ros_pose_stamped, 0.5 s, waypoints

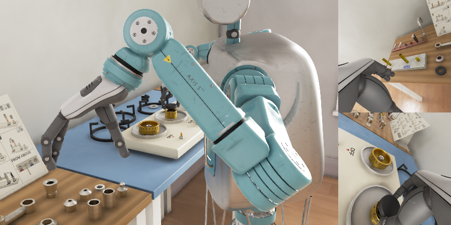R 257 -501 104, 0 0 -100, 89 46 0, 28, tips 16 17 124, 15 76 126, 6 45 63. L 389 488 341, 0 0 -100, -97 -25 0, 96, tips 15 12 123, 21 -106 124, 4 -106 125. Base. Camera 250 1107 628, 1 -95 -33, -100 0 -2
right_pose: {position: {x: 0.2567, y: -0.5011, z: 0.1043}, orientation: {x: -0.518, y: -0.855, z: -0.001, w: 0.001}}
right_gripper: {position: 0.0284}
right_thumb: {thumb_x: 0.0164, thumb_y: 0.0171, thumb_z: 0.1244}
right_index: {index_x: 0.0145, index_y: 0.0758, index_z: 0.1257}
right_middle: {middle_x: 0.0063, middle_y: 0.0453, middle_z: 0.0629}
left_pose: {position: {x: 0.3890, y: 0.4879, z: 0.3414}, orientation: {x: 0.790, y: -0.613, z: 0.001, w: 0.000}}
left_gripper: {position: 0.0960}
left_thumb: {thumb_x: 0.0152, thumb_y: 0.0120, thumb_z: 0.1231}
left_index: {index_x: 0.0212, index_y: -0.1057, index_z: 0.1242}
left_middle: {middle_x: 0.0041, middle_y: -0.1062, middle_z: 0.1253}
base: {forward: 0.0000, left: 0.0000, turn_left: 0.000}

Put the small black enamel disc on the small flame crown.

right_pose: {position: {x: 0.2587, y: -0.5011, z: 0.0903}, orientation: {x: -0.517, y: -0.856, z: -0.003, w: 0.001}}
right_gripper: {position: 0.0136}
right_thumb: {thumb_x: 0.0173, thumb_y: 0.0312, thumb_z: 0.1224}
right_index: {index_x: 0.0169, index_y: 0.0632, index_z: 0.1236}
right_middle: {middle_x: 0.0064, middle_y: 0.0444, middle_z: 0.0629}
left_pose: {position: {x: 0.3888, y: 0.4877, z: 0.3410}, orientation: {x: 0.790, y: -0.613, z: -0.002, w: 0.000}}
base: {forward: 0.0000, left: 0.0001, turn_left: 0.000}
